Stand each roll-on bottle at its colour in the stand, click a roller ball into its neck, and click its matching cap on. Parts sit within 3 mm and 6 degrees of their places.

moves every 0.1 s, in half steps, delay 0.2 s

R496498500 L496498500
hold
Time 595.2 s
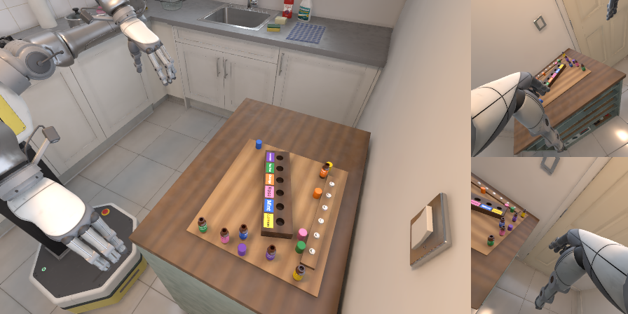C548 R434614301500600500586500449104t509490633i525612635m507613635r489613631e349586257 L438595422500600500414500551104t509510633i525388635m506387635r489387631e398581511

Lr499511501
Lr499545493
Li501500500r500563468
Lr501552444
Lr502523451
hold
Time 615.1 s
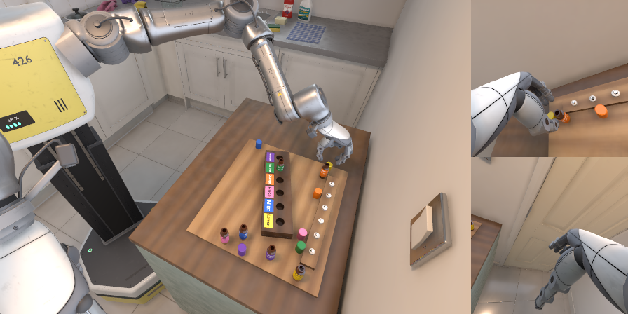C548 R454595269500600500564500423104t509490633i525612635m507613635r489613631e359567256 L580652386499600500401499512040t514477634i525421636m507421635r489457572e503562454

L496500500
hold
hold
L496512502t500499500i500502500m500501501
L494526502t501495500i500506500m500504501
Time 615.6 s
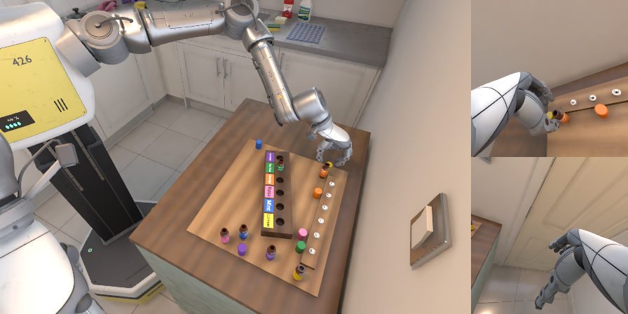C548 R454595269500600500564500423104t509490633i525612635m507613635r489613631e359567256 L581653386500600500401500512040t514477634i525421636m507421635r489457572e503563453

L494534500
L496534498t501496500i500506500m500506500
L498526500t501496500i500506500m500506500
L496514500i500506500m500506500
L496506502t501496500i500506499m500506499
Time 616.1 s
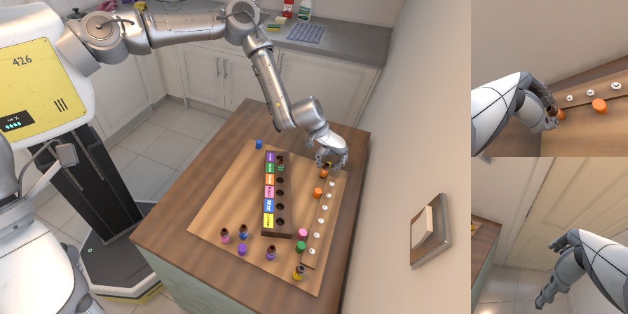C548 R454595269500600500564500423104t509490633i525612635m507613635r489613631e359567256 L580661386500600500401500512028t515472634i525428636m507427636r489457572e504567451

Lt501496500i500506499m500506499
Lt500499500i500503500m500506500
L498496500t500501500i500499500
Lt501494499i500502499m500501499r500500499
Lt501486496i499505498m500503497r500500497
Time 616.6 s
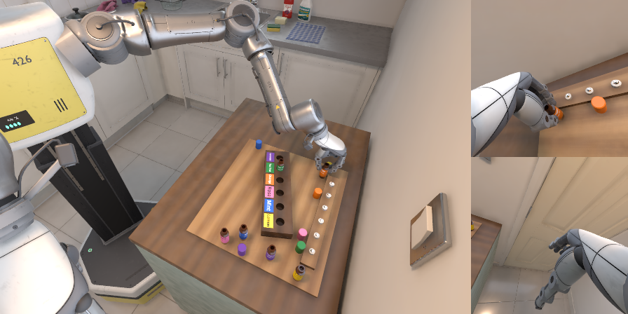C548 R454595269500600500564500423104t509490633i525612635m507613635r489613631e359567256 L580662386500600500401500512019t515470634i526435636m507435636r489457572e504569451

Lt501486497
Lt501487496i499506498m500505497r500500497
L496490500t501487496i499507498m500506497r500500497
L492482500t501487496r500500497
L474468494t501486497r500500497
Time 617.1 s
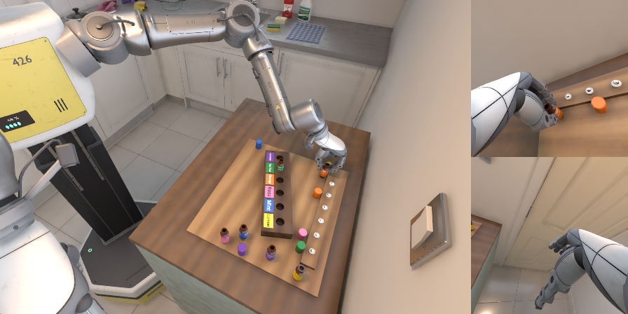C548 R454595269500600500564500423104t509490633i525612635m507613635r489613631e359567256 L580662386500600500401500512017t516467634i526434635m507435635r489457568e504569451

L450458489t501486497m499507498r500499497
L424454481t501485496i498508498r500499497
L406456475498500500500t501483495i498509497m499508497r500499497
L396464474t501482494i498510497m500509496
L396472474500500500500t502480494i498512497m500510496r500499498e494480510
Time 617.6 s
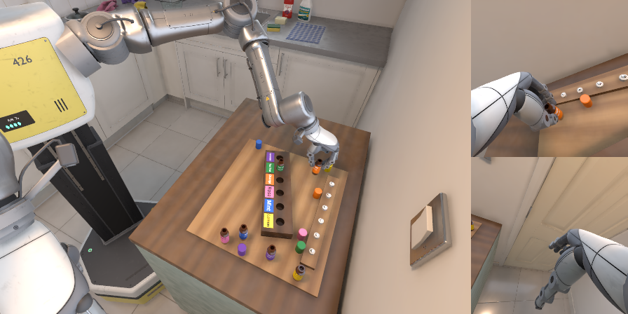C548 R454595269500600500564500423104t509490633i525612635m507613635r489613631e359567256 L569654383501600500401501512016t516467634i525434635m507435635r489456563e502563456

L400480475t502480494
L410488477t502480494i498512496r500498499
L430500483500500500500t502480494
L450508487t502480494
L472510492t502479493
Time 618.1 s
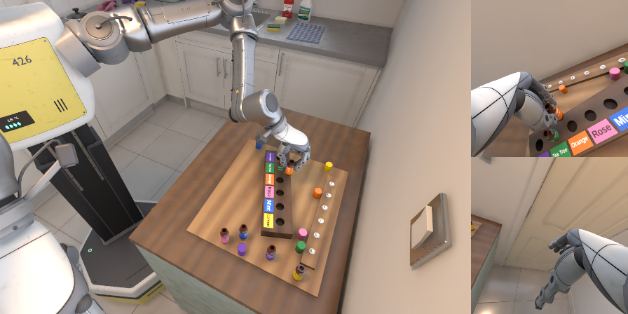C548 R454595269500600500564500423104t509490633i525612635m507613635r489613631e359567256 L544648377502600499401502512016t516467634i525435636m507436635r489454560e500559460

L488508498t502479493i498511496
L496504500t502479493
Lt502479493
Lt502480493
Lt502480493
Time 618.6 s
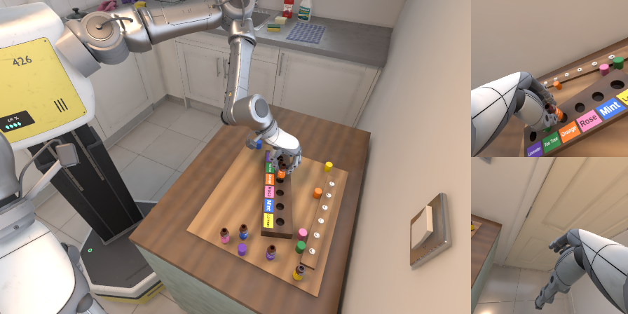C548 R454595269500600500564500423104t509490633i525612635m507613635r489613631e359567256 L540651376502600499401502512016t516467634i525435636m507436635r489453560e501561459

Lt501480494
L496502502496500500500t501480494
L494508502494500500500t501480494
L494512502t501479493
L496512500498500500500t501479493
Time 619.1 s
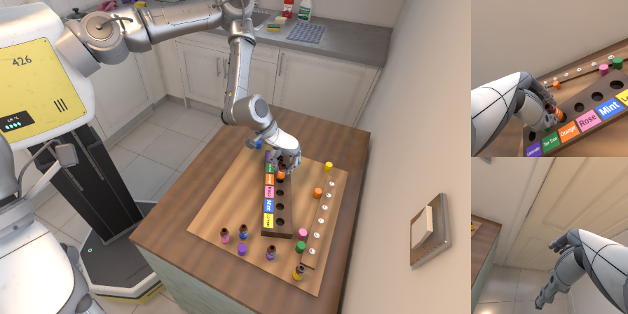C548 R454595269500600500564500423104t509490633i525612635m507613635r489613631e359567256 L540652376501600497401502512016t516468634i525435636m507436635r489453560e500561460

L498516498t501479493
L498518500t501479494
L496520502t501479494
L496518502t501479494
L496516500t501479493
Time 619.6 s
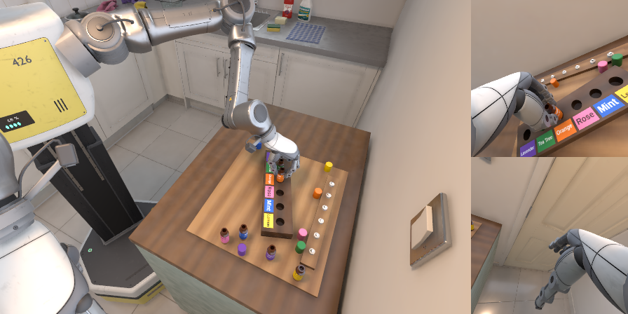C548 R454595269500600500564500423104t509490633i525612635m507613635r489613631e359567256 L540657376501600496401502512016t516468634i525435636m507436635r489453560e501564459

L498510500t501479493
L498504500t501479493
Lt501480493
Lt501480493
Lt501480493
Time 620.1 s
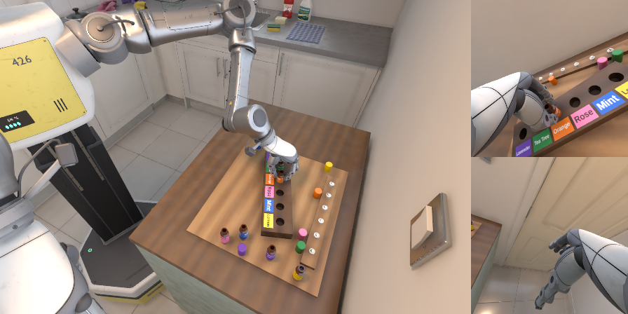C548 R454595269500600500564500423104t509490633i525612635m507613635r489613631e359567256 L540659376501600496401502512016t516467634i525435636m507436635r489453560e501565458

Lt501484496i499508497m499507497
L496498500t500495499i500503499m500502499
L496496502t500501500i500499500m500499500
hold
Li499499500m500499500
Lt500501500i500499500m500499500
L496496500t500502500i500497500m500497500
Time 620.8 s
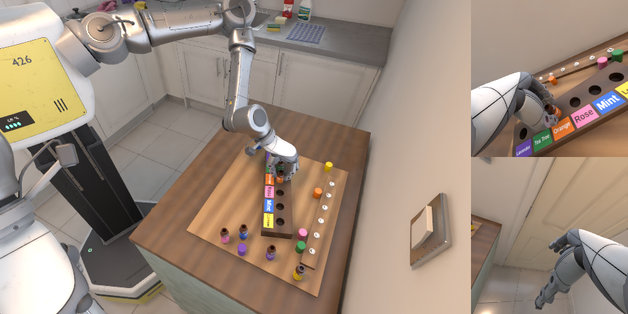C548 R454595269500600500564500423104t509490633i525612635m507613635r489613631e359567256 L540659376501600496401502512019t515470634i526434636m507434635r489453560e501565459

L496490500t499506500i500491500m500491500r500501503
L496480500t499508500i500489500m500489500r500501506
L496462498500502500500m500491500r500501506
L492446492t500503500r500501506
L478444468500506500500r500502505e504480488
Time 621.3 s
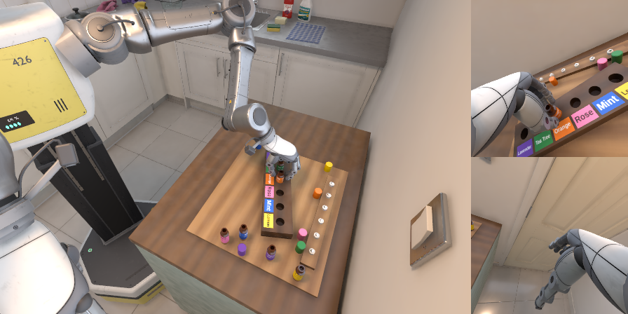C548 R454595269500600500564500423104t509490633i525612635m507613635r489613631e359567256 L539658376501600496401502512033t514475634i525425636m507426635r489454563e501564459

L461454445502508500500e514494468
L447470425502510500500t500499500r500501502e521510448
L441482415502510500500
L437490411502510502500
L437496411502512502500
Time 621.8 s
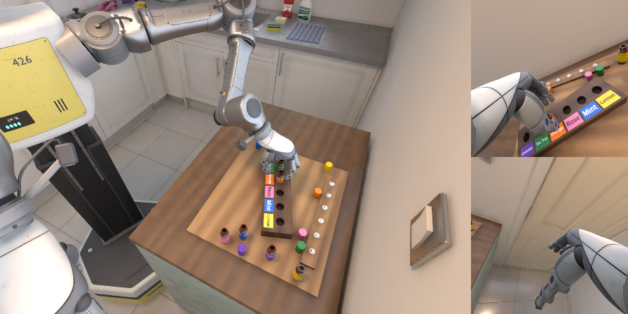C548 R454595269500600500564500423104t509490633i525612635m507613635r489613631e359567256 L531646363501600497402502518040t514478634i526422636m507421635r489457571e504562451

L437504411502512500500
L439508413502510500500e517536410
L443514419502510500500e511536412
L449518429502510500500e507530424
L461522447500508500500
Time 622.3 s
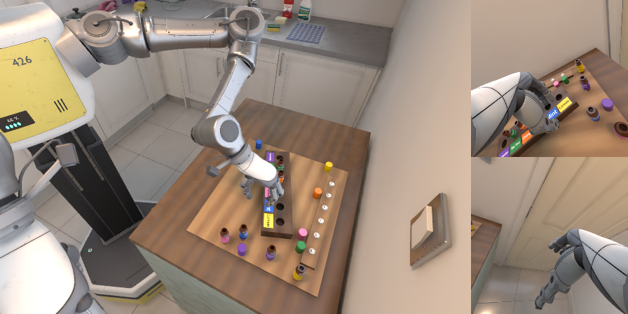C548 R454595269500600500564500423104t509490633i525612635m507613635r489613631e359567256 L517647342500600499404500527039t514477634i526422636m507421635r489457571e508570435

L474520466500506500500
L486512484
L492508496
L496502500
hold
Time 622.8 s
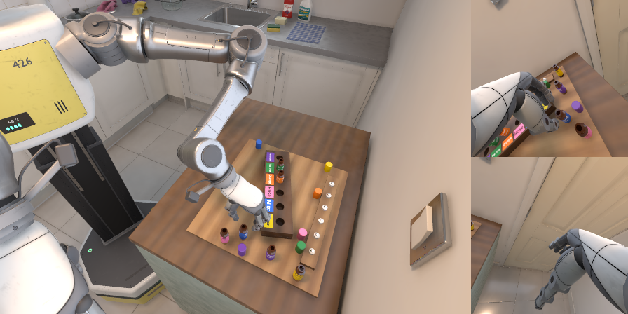C548 R454595269500600500564500423104t509490633i525612635m507613635r489613631e360567256 L508652330500600500406500533039t514477634i526422636m507421635r489457571e509576421

hold
L496514498t501496500i500505500m500504500
L494528496t501495500i500506500m500505500
L494538496t501495500i500506500m500505500
L496536498t501496500i500506500m500505500
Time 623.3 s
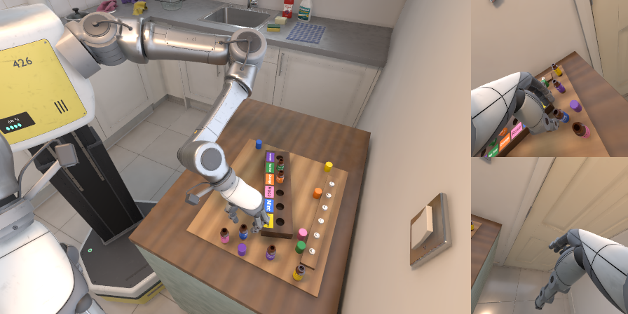C548 R454595269500600500564500423104t509490633i525612635m507613635r489613631e360568256 L508655329500600500406500533035t514475634i526424636m507423635r489457571e509577421

L496530502t501496500i500506500m500505500
L496516502t501496500i500506500m500505500
L498506502t501496500i500507500m500505500
Lt501496500i500504500m500505500
Lt500501500i500501499m500505500
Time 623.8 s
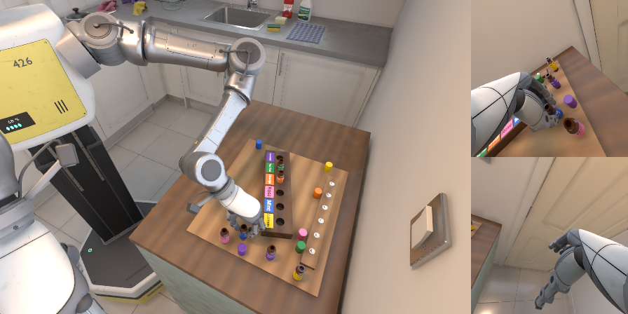C548 R454595269500600500564500423104t509490633i525612635m507613635r489613631e360568256 L507662329500600500406500533020t515469634i526433636m507431635r489457571e508583419

Lm500503500
Lt501491498i499507498m500503498
L496498500t502482495i498510498m500505497r500500497
L496498500t502482495
Lt501484495i498510497r500500497
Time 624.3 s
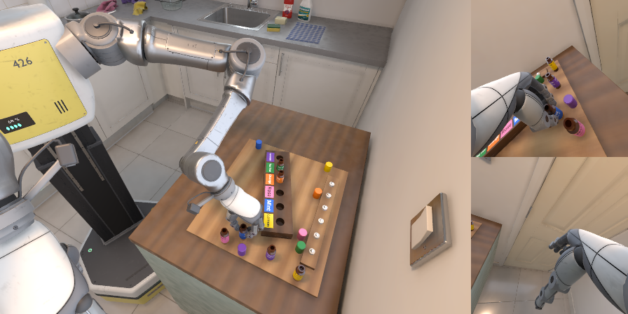C548 R454595269500600500564500423104t509490633i525612635m507613635r489613631e360568256 L508662329500600500406500533017t515469634i526436636m507435635r489457571e508583419

L498492500t501485496m499506498r500500497
L500482502t501484495m499506497r500500497
L510462510500498500500t501484495i498511496r500499497e502474506
L522446520500496500500t501483495m500506497r500499497e504458520
L543442535500494498500t501482495i498512496m500506497r500499497e505450538
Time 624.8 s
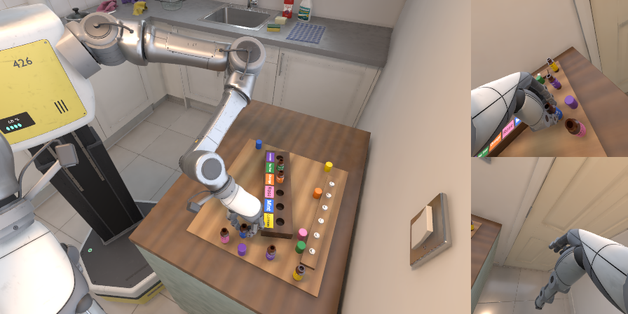C548 R454595269500600500564500423104t509490633i525612635m507613635r489613631e360567256 L509659330500600500405500532015t516467634i526436636m506436635r489456565e508581421

L561452549500492498500t501482494r500499497
L573462555500492498500t501481494
L575474557500492500500t501481494m500507497r500499498
L569488555500492498500t501480494i497513496r500499499
L561496547500492498500t502480494r500499499e494484532
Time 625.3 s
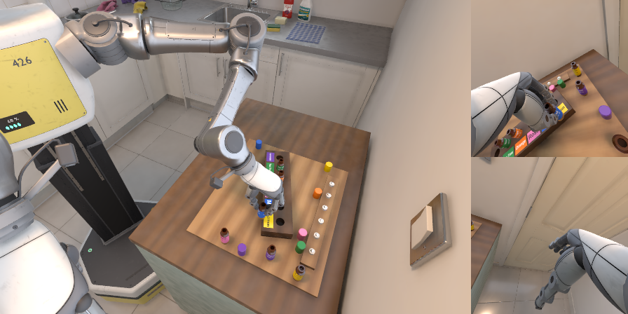C548 R454595269500600500564500423104t509490633i525612635m507613635r489613631e360567256 L523649340501600500404501527015t516467634i527436636m507436635r489455561e508571431

L545506535500494498500t502480493i497513495
L526512522500496498500t502480494
L510514512t502480494
L502508504t502480493
L498502500500498500500t502480493
